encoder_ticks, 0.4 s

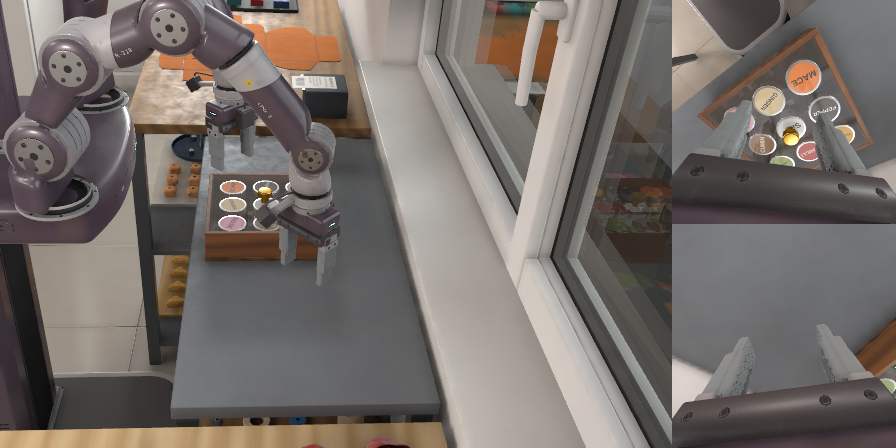R joints 10 25 27 88 0 40 -55, 468 -257 118, -1 1 -100, -70 71 1, 70. L joints -24 4 30 113 0 33 -21, 340 62 152, 0 0 -100, 70 71 0, 70. Torso joints 691. Base. Camera 376 -1296 893, 11 83 -55, 99 -9 6
2158,2337,2350,3053,2053,2504,1426,70,1771,2094,2389,3335,2052,2419,1812,70,691,0,0,2048

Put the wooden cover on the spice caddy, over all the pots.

done
